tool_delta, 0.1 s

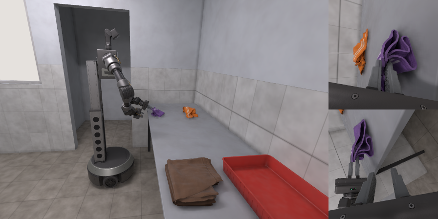R -216 583 1604, 41 46 79, -22 89 -41, 30. L -118 560 1773, 90 41 -14, -40 91 7, 9. Base. Camera 638, 1 30 95, 100 -4 0

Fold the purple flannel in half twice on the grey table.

R500500500 L502517490501500500496 B500500500
